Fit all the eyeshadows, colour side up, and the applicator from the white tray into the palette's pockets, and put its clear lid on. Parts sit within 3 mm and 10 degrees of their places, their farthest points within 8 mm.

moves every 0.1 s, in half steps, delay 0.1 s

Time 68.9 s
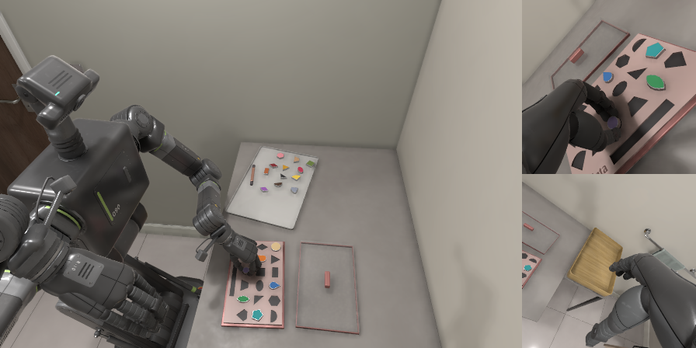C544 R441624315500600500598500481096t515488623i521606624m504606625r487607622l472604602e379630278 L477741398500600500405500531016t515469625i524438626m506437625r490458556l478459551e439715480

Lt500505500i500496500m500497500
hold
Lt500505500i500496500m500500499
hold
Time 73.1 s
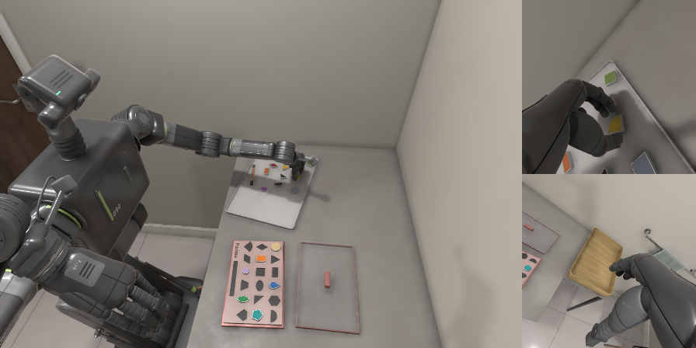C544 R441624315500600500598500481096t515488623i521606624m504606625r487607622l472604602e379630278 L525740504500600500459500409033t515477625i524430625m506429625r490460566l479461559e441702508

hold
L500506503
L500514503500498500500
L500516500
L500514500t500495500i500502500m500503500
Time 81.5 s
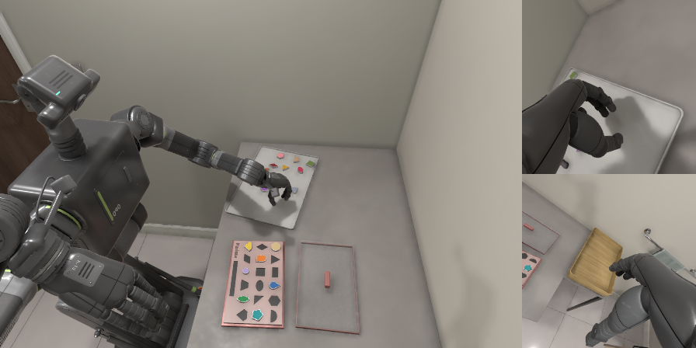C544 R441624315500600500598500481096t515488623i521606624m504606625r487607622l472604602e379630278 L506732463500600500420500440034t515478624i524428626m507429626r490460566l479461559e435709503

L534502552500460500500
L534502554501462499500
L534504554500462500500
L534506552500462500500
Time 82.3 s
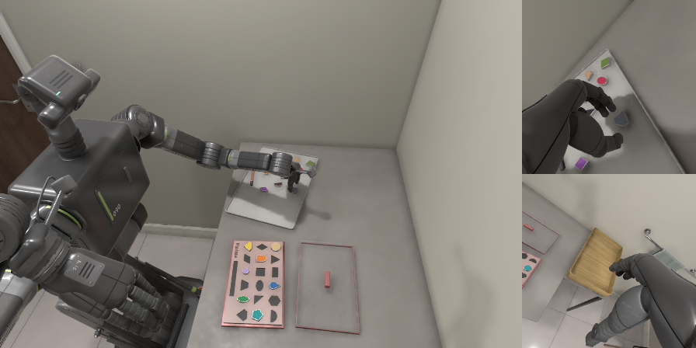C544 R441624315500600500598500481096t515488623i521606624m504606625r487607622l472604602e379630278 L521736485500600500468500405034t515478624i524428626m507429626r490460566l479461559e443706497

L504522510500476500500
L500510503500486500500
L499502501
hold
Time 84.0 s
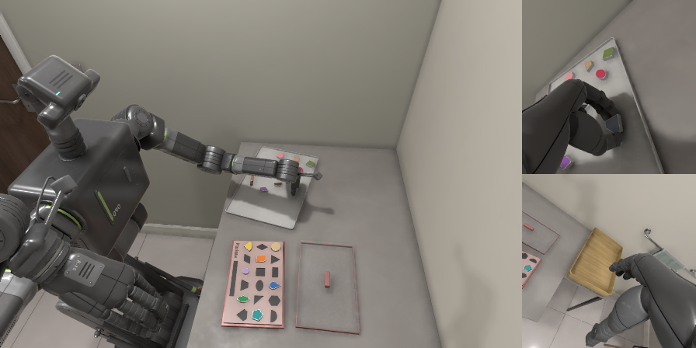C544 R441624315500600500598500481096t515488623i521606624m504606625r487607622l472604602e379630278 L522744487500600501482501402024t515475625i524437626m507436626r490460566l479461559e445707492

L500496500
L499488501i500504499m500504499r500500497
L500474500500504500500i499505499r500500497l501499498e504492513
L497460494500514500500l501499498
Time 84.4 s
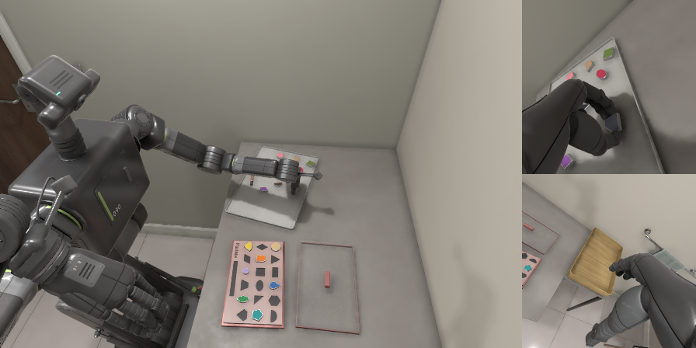C544 R441624315500600500598500481096t515488623i521606624m504606625r487607622l472604602e379630278 L522743487500600500481500402023t515473624i524436626m506435625r490460562l479461556e445707492

L494456486500524500500r500500497l501499498
L488464472500532500500l500500498
L485476464500538500500r500499497l500500498
L484482456500540500500
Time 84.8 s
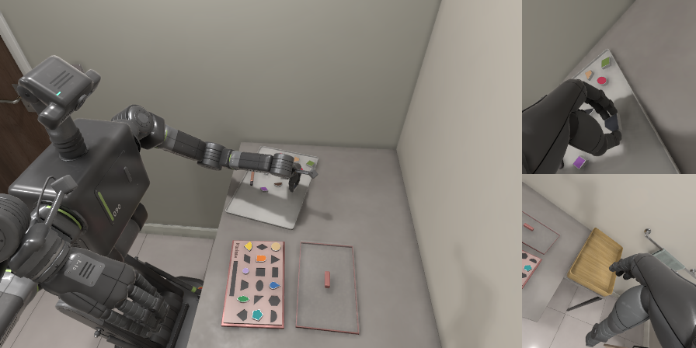C544 R441624315500600500598500481096t515488623i521606624m504606625r487607622l472604602e379630278 L521736484500600501467501406023t515473624i523436626m506435625r490460560l479460554e444706496

L482488455500540500500r500499498l500499498
L482490455500538500500
L482494455499540501500r499499498
L482496455499540501500
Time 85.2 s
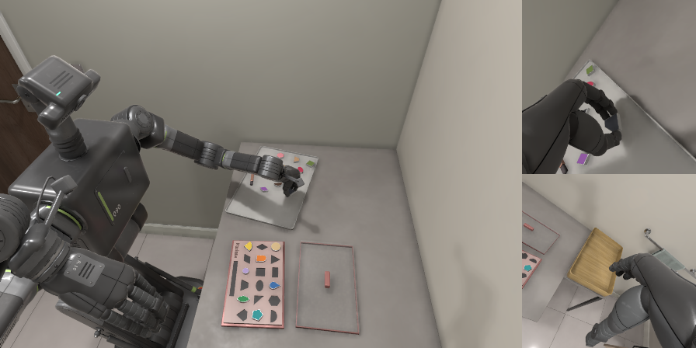C544 R441624315500600500598500481096t515488623i521606624m504606625r487607622l472604602e379630278 L517733473500600501439501420023t515473624i523436626m506435625r490459557l479459551e441707499

L484498454497540500500e490498516
L484498454499538499500
L482498455500540500500
L482500455500540500500
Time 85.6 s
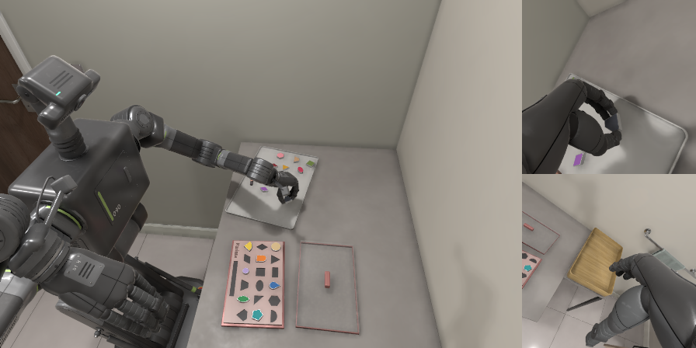C544 R441624315500600500598500481096t515488623i521606624m504606625r487607622l472604602e379630278 L513732464500600501420501440023t515473624i523436626m506435625r490458556l478459551e439707502

L484500454499540501500
L484498454499538501500
L484498454500540500500
L482500455499540499500
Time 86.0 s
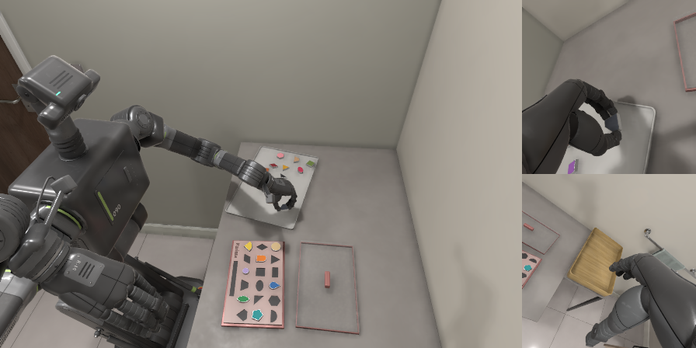C544 R441624315500600500598500481096t515488623i521606624m504606625r487607622l472604602e379630278 L510732454500600501406500465023t515473624i523436626m506435625r490458556l478459551e438707503

L482500455499540499500
L482500455499538501500
L484498454499538501500
L484498454500540500500
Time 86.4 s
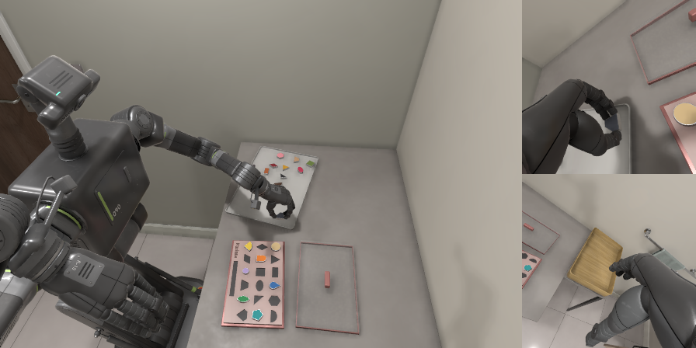C544 R441624315500600500598500481096t515488623i521606624m504606625r487607622l472604602e379630278 L506732444500600500400500493023t515473624i523436626m506435625r490458556l478459551e437707504

L484498454499540499500e507490507
L484498454499540499500
L482498455499540501500
L484500456499540501500
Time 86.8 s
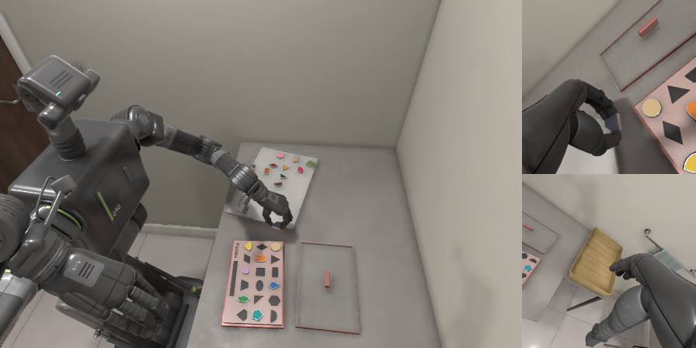C544 R441624315500600500598500481096t515488623i521606624m504606625r487607622l472604602e379630278 L503732435501600500402501518023t515473624i523436626m506435625r490458556l478459551e438706505

L484498456500540500500
L484498454500540500500
L482498452500540500500
L482500455497538500500
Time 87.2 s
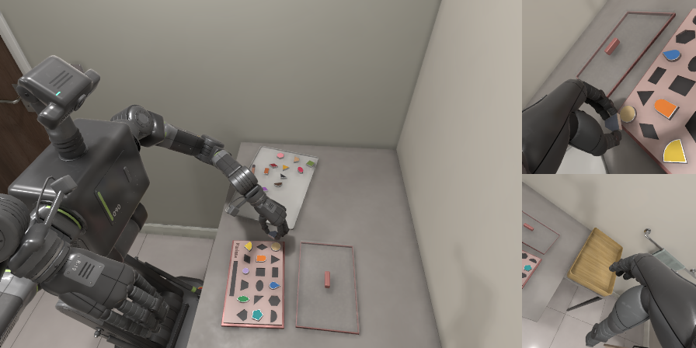C544 R441624315500600500598500481096t515488623i521606624m504606625r487607622l472604602e379630278 L499732425500600501412500548023t515473624i523436626m506435625r490458556l478459551e441704504

L482500455497538500500
L482500455499540501500
L484498454500540500500
L485498455500538500500
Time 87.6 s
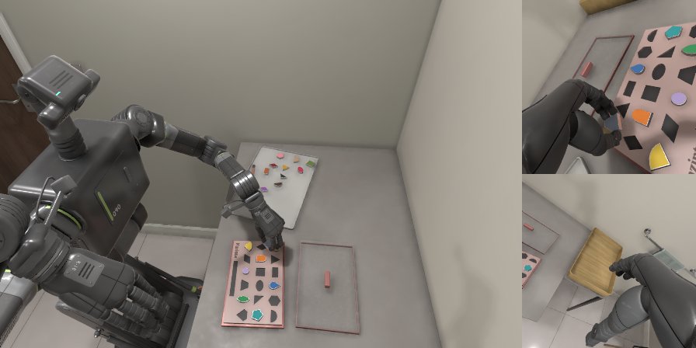C544 R441624315500600500598500481096t515488623i521606624m504606625r487607622l472604602e379630278 L496732415500600500429500570023t515473624i523436626m506435625r490458556l478459551e444703501

L484498454500540500500
L482498455499540501500
L482498455497540500500
L482498455497538500500
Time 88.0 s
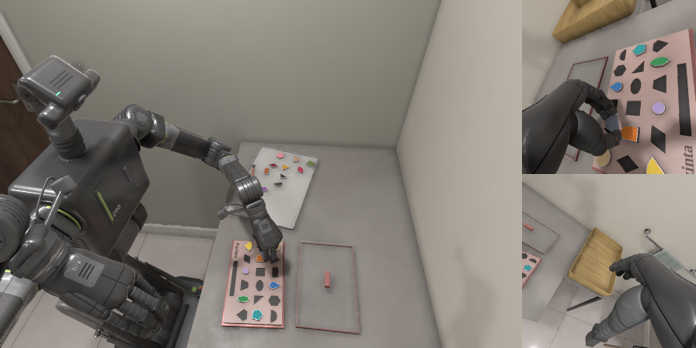C544 R441624315500600500598500481096t515488623i521606624m504606625r487607622l472604602e379630278 L493732406500600500448500586023t515473624i523436626m506435625r490458556l478459551e448702496

L482498455500538500500
L482498455500540500500
L482500455500540500500
L484498456500540500500
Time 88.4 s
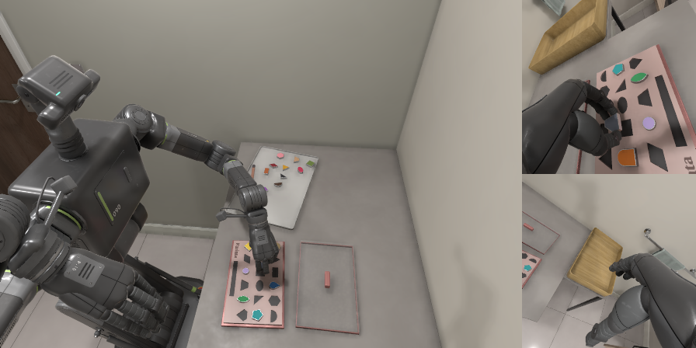C544 R441624315500600500598500481096t515488623i521606624m504606625r487607622l472604602e379630278 L489732395500600500477500597023t515473624i523436626m506435625r490458556l478459551e453700489

L482498455500540500500
L482498455499540501500
L482498455499538501500
L482498455499538499500
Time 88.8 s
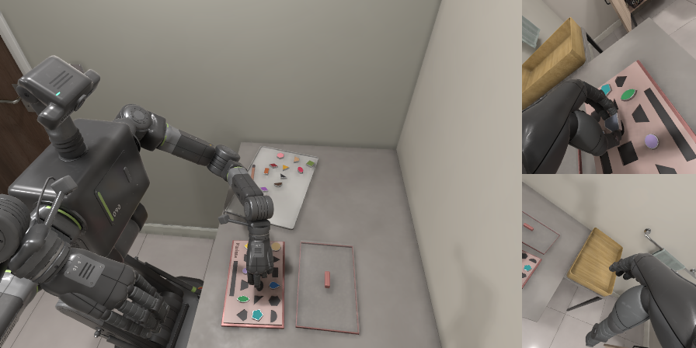C544 R441624315500600500598500481096t515488623i521606624m504606625r487607622l472604602e379630278 L485733387500600500502500600023t515473624i523436626m506435625r490458556l478459551e457698480

L484498454499540499500
L482500455500540500500
L482500455500540500500
L482502455500540500500
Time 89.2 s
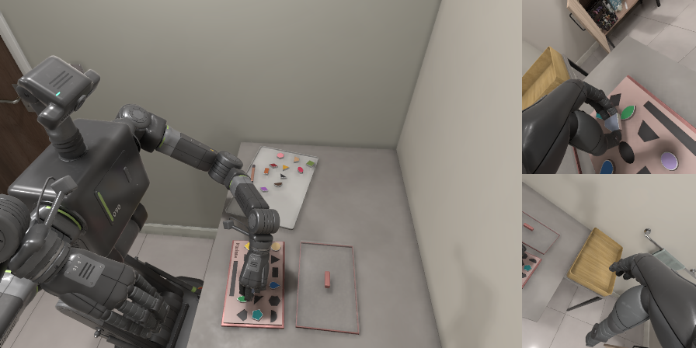C544 R441624315500600500598500481096t515488623i521606624m504606625r487607622l472604602e379630278 L482733376500600500533500594023t515473624i523436626m506435625r490458556l478459551e460696469

L484504456499538501500
L484506456499538499500
L482514461499536499500
L484520465500530500500
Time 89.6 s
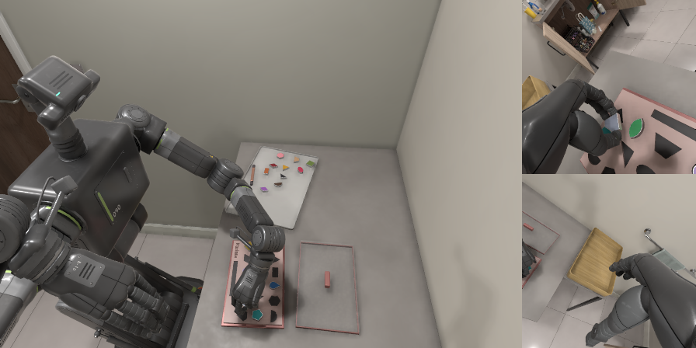C544 R441624315500600500598500481096t515488623i521606624m504606625r487607622l472604602e379630278 L478734366500600500558500582023t515473624i523436626m506435625r490458556l478459551e462692455

L490524476500518500500e499482458
L494518489500508500500e504484482
L500510500e506490497
hold
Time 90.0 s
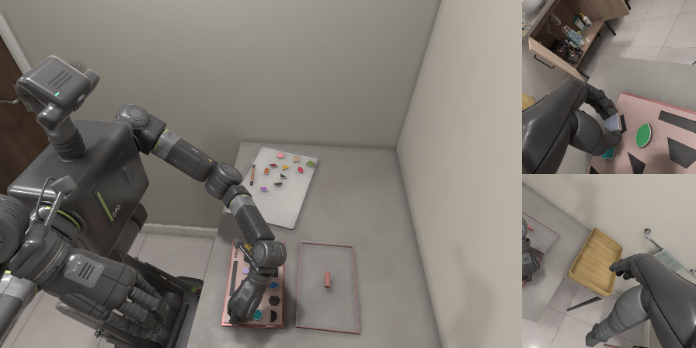C544 R441624315500600500598500481096t515488623i521606624m504606625r487607622l472604602e379629278 L477739362500600500567500574023t515473624i523436626m506435625r490458556l478459551e461689447

hold
hold
hold
hold
hold
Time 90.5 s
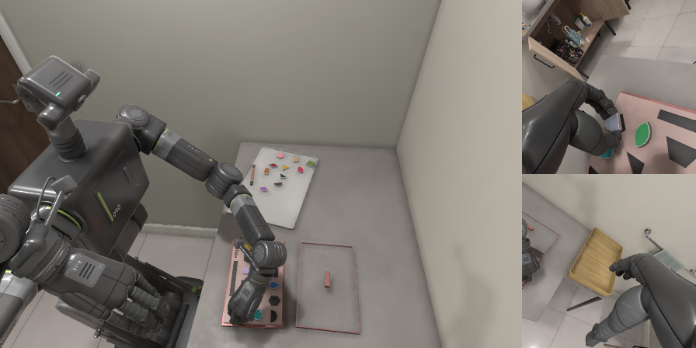C544 R441624315500600500598500481096t515488623i521606624m504606625r487607622l472604602e379630278 L477739362500600500567500575023t515473624i523436626m506435625r490458556l478459551e462689447

L497498503
hold
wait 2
L499500501t502491498i500506498r500499500
L497504503500498500500e503496503
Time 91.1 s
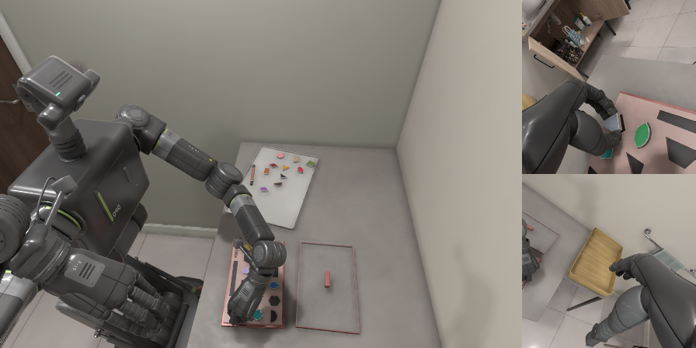C544 R441624315500600500598500481096t515488623i521606624m504606625r487607622l472604602e379630278 L476739362500600500567500575023t515473624i523436626m506435625r490458556l478459551e462689447

L497506503e504494504
L500504503t501493499i499504499m500503499e506492503
L499502501t500498500i499501500m500501500e503494500
Lt500501500i500499500m500499500
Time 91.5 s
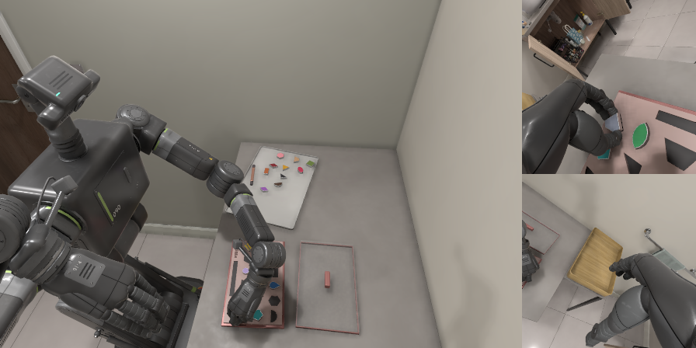C544 R441624315500600500598500481096t515488623i521606624m504606625r487607622l472604602e379630278 L476740362499600500566500575023t515474624i524436625m506436625r490458556l478459551e462688448

Lt500501500i500499500m500498500
Lt500502500i500498500m500498500
Lt500502500i500497500m500497500
Lt500503500
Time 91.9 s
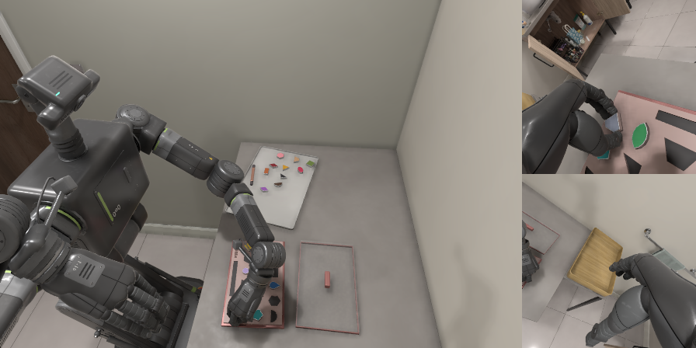C544 R441624315500600500598500481096t515488623i521606624m504606625r487607622l472604602e379630278 L476741362500600500566500575027t515475624i524434626m506434626r490458556l478459551e463688448

hold
hold
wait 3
L499486501500496500500t500497500r500502510l501502508
L500474506500492500500
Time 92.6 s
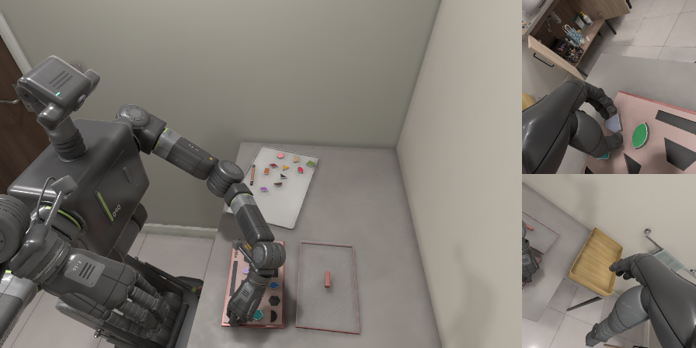C544 R441624315500600500598500481096t515488623i521606624m504606625r487607622l472604602e379630278 L476740362499600500566500575031t515478624i524432626m506432626r490458556l478459551e463688448

L503464523499490499500
L507464545500486500500r500500502l500500502
L507472573500484500500l500500501
L510480596500484500500
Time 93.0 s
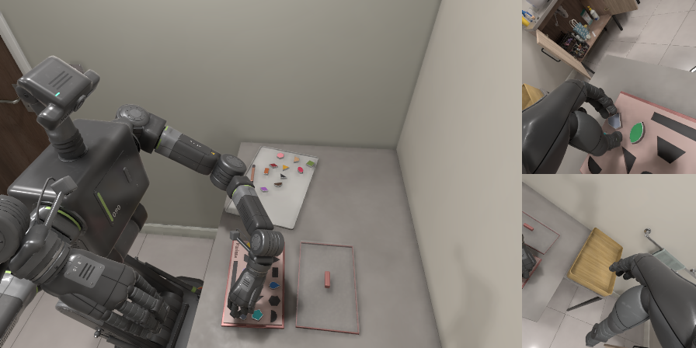C544 R441624315500600500598500481096t515488623i521606624m504606625r487607622l472604602e379630278 L477734368500600500559500581028t515475624i524432626m506432626r490460566l479461559e465687455

L512490606499486501500
L513494604499486501500
L513498604501486501500e486498601
L513498604501486501500e485492599
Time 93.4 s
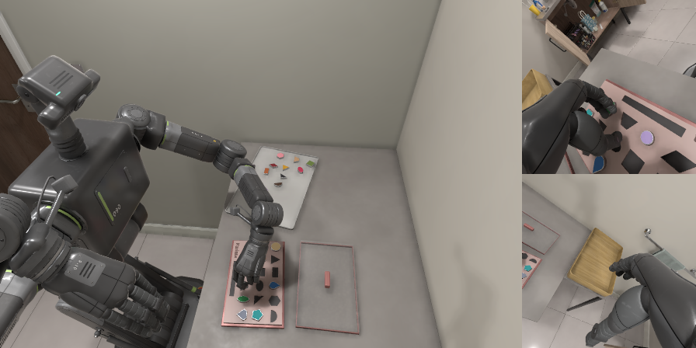C544 R441624315500600500598500481096t515488623i521606624m504606625r487607622l472604602e379630278 L480732389500600499550501587028t515475624i524432626m506432626r490460566l479461560e464690476

L512498606500484500500
L512500606500484500500
L513498607500484500500
L513500607501486501500
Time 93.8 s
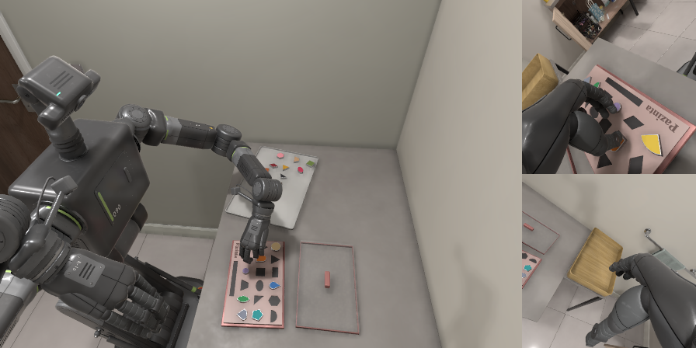C544 R441624315500600500598500481096t515488623i521606624m504606625r487607622l472604602e379630278 L482732410500600499540501592028t515475624i524432626m506432626r490460566l479461560e459688497

L512498606501486501500
L515498606500486500500
L515500606500486500500
L513500607501484501500
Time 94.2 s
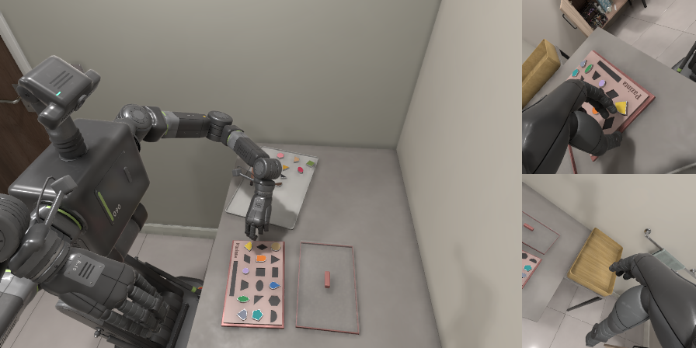C544 R441624315500600500598500481096t515488623i521606624m504606625r487607622l472604602e379630278 L485732429500600499532501595028t515475624i524432626m506432626r490460566l479461560e451685514

L513498607501484501500e453464566
L513498604500486500500e456460560
L513500604500486500500
L513502604500484500500
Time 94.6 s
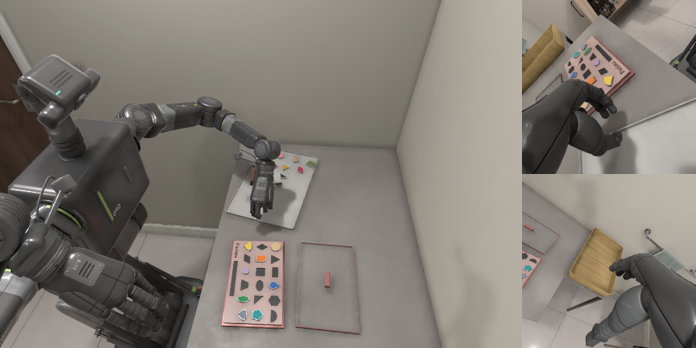C544 R441624316500600500598500481096t515488623i521606624m504606625r487607622l472604602e379630278 L488732454500600499520501598028t515475624i524432626m506432626r490460566l479461560e441678527

L513500604500484500500
L515502606501484501500
L515508600501486501500
L513516593500486500500
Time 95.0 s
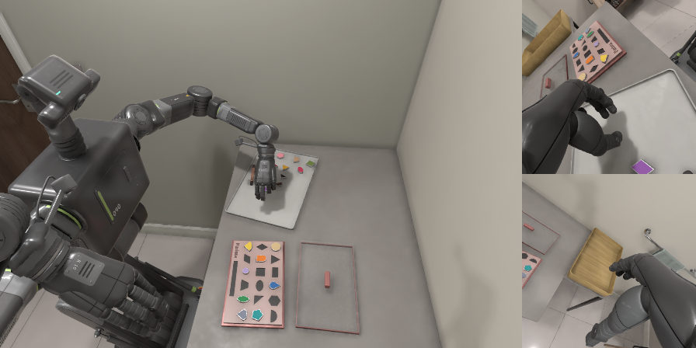C544 R441624316500600500598500481096t515488623i521606624m504606625r487607622l472604602e379630278 L490732473500600499510501599028t515475624i524432626m506432626r490460566l479461560e432672536

L510524573501486499500
L507530551501486499500
L503528525501488501500
L502522510500490500500
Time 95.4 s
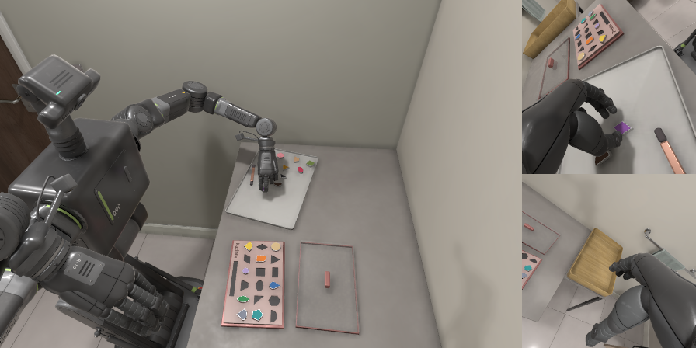C544 R441624316500600500598500481096t515488623i521606624m504606625r487607622l472604602e379630278 L492738489500600499499501600028t515475624i524432626m506432626r490460566l479461560e427669540

L501512499500494500500
hold
hold
L499498499
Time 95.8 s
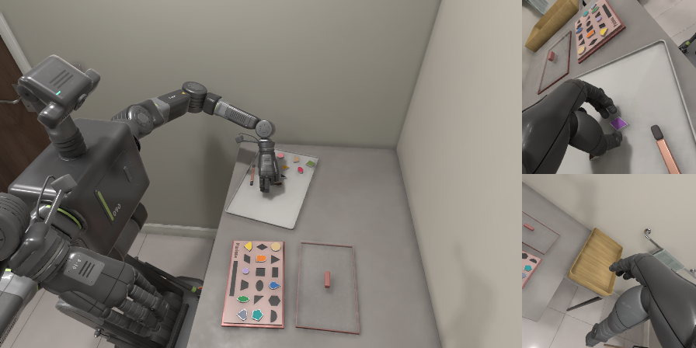C544 R441624316500600500598500481096t515488623i521606624m504606625r487607622l472604602e379630278 L493740489500600499495500600028t515475624i524432626m506432626r490460566l479461560e427669540

hold
L499504499
L500512497500498500500
L501516496500496500500
L503516497
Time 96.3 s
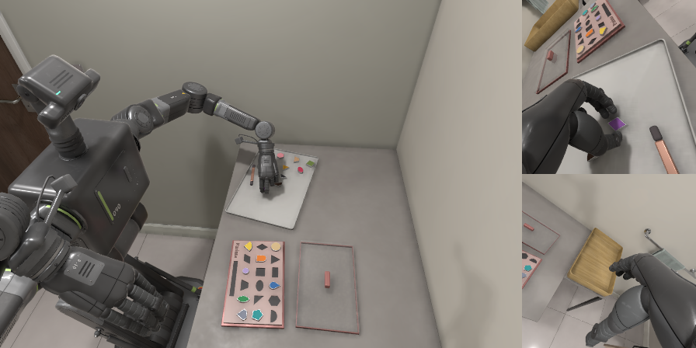C544 R441624316500600500598500481096t515488623i521606624m504606625r487607622l472604602e379630278 L492742489500600499494501600028t515475624i524432626m506432626r490460566l479461560e427670540

L501512499t500495500i500506500m500506500
hold
Lt500495500i500506500m500506500
L500500500t500496500i500507500m500506500
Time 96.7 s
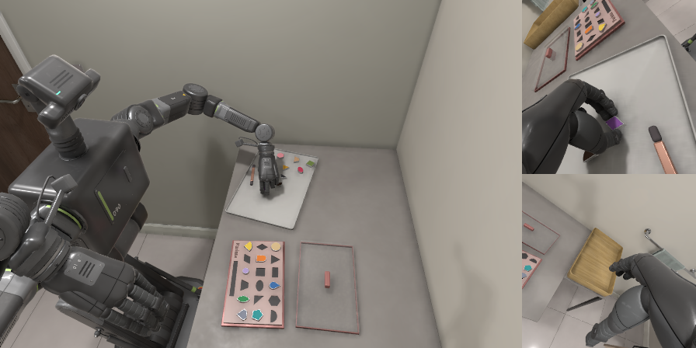C544 R441624316500600500598500481096t515488623i521606624m504606625r487607622l472604602e379630278 L493744489500600499494501600021t515472624i524436626m506436626r490460566l479461560e427671539

Lt500501500i500507500m500506500
Lt500497499i499502499m500502499
Lt501492498i499503498m500502498r500500498l500500498
L501498501t501488497m500502498r500500497
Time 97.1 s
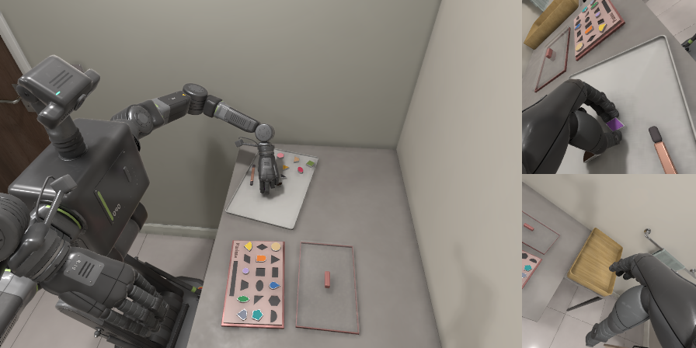C544 R441624316500600500598500481096t515488623i521606624m504606625r487607622l472604602e379630278 L493744489500600500494500600018t515473625i524440626m506440626r490460566l479461560e427671539

L500490500l501500497
L500480497i499505499m500504499r500500497
L500464492500496500500r500500497l501499498
L501452479500492500500m499505498l500500498
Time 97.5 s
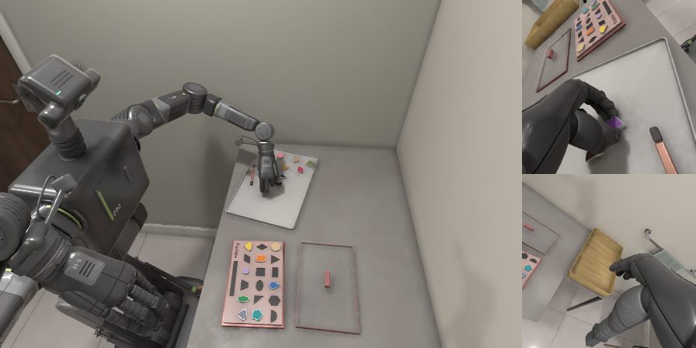C544 R441624316500600500598500481096t515488623i521606624m504606625r487607622l472604602e379630278 L492741489500600500493500600016t515470624i524439626m507438626r490460562l479461556e427670540

L499454449500488500500r500500497l500500498
L497464422500484500500
L498478401500482500500r500499497l500499498e518506490
L498486395500482500500
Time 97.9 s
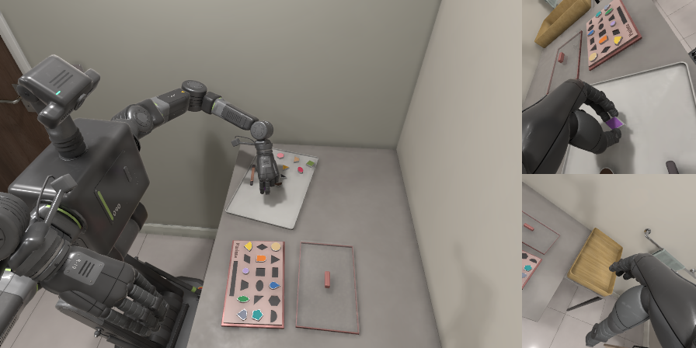C544 R441624316500600500598500481096t515488623i521606624m504606625r487607622l472604602e379630278 L492733477500600500484500599016t515470624i524439626m506439625r490460559l479460554e427668540

L496494391500484500500
L495498393500482500500r500499498l500499498
L496500391500482500500
L498498393497482500500
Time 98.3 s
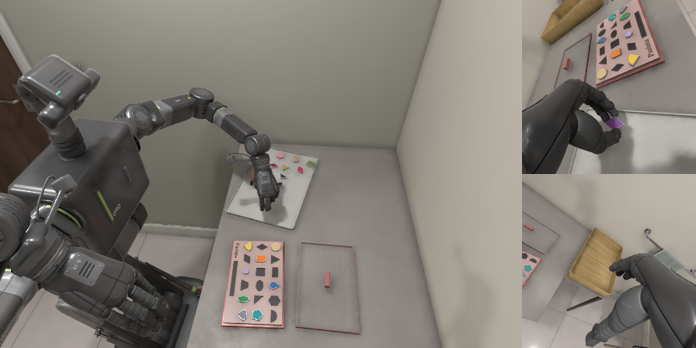C544 R441624316500600500598500481096t515488623i521606624m504606625r487607622l472604602e379630278 L491732455500600500472499596016t515470624i524439626m506439625r490459557l478459552e433673535

L498500393497482500500r499499499
L495502395500482500500
L497506400500482500500
L497510411500482500500
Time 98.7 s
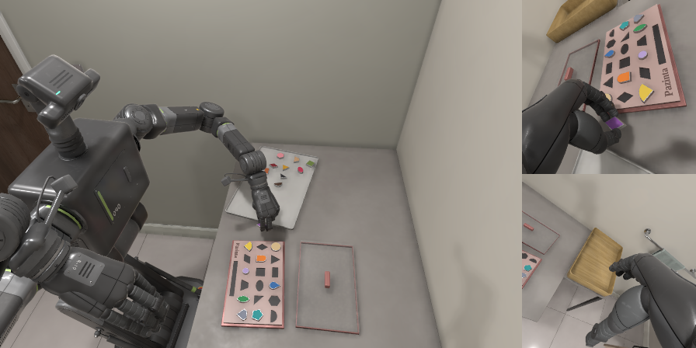C544 R441624315500600500598500481096t515488623i521606624m504606625r487607622l472604602e379630278 L491733433500600500461500592016t515470624i524439626m506439625r490458556l478459551e442682524

L497520434500484500500
L496526458499488499500
L498526482
L500516494
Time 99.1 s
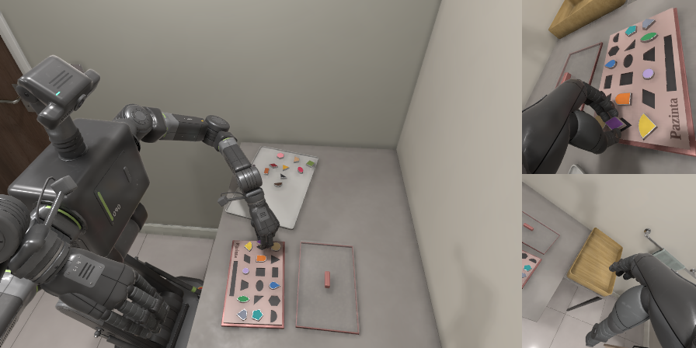C544 R441624315500600500598500481096t515488623i521606624m504606625r487607622l472604602e379630278 L491737421500600500452500588016t515470624i524439626m506439625r489458556l478459551e447690514

L501506501
L500502503
hold
hold
hold
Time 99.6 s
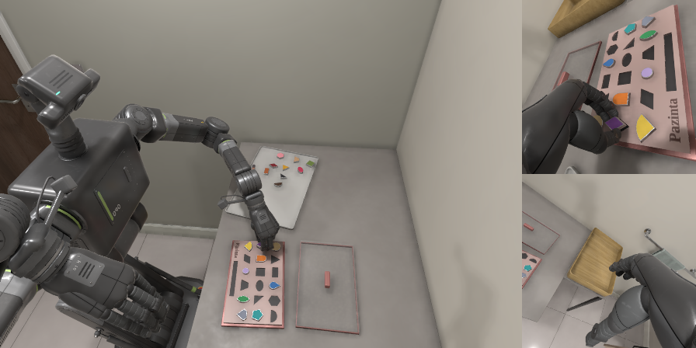C544 R441624315500600500598500481096t515488623i521606624m504606625r487607622l472604602e379630278 L491739420500600499452501588016t515470624i524439626m506439625r489458556l478459551e446692513

L500502503
L500506503
L500508503
L500506503t500493499i500504499m500503499r500499500
L499504501t500498500i500501500m500501500r500499500
